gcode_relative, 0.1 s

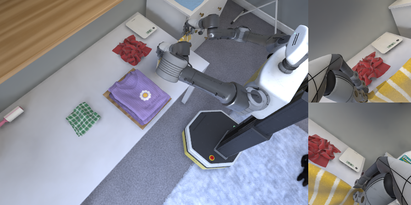R 676 -141 215, 10 0 -100, 99 -3 10, 0, tips 18 47 131, 26 59 136, 5 56 134, -11 52 131. L 678 116 214, 10 -1 -99, -99 2 -10, 0, tips 17 -41 136, 26 -52 135, 9 -52 136, -12 -51 132. Base. Camera 258 818 1250, 21 -36 -91, -75 -66 9

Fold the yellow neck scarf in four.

T1 G91 G1 X9.3 Y-0.4 Z-1.0
T2 G91 G1 X8.0 Y-0.6 Z0.8
